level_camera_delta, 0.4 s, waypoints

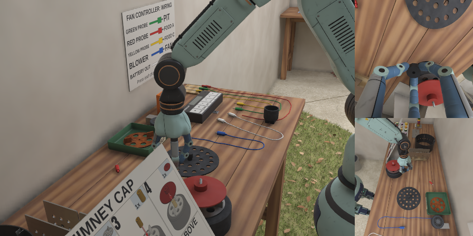R -28 503 804, -1 100 0, 91 1 -41, 25, tips 0 -20 146, 17 10 145, -18 11 146. Base. Camera 618, -2 42 91, 100 4 0

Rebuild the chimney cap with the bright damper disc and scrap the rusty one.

R551461424499472499485t500523488i474485483m528483481
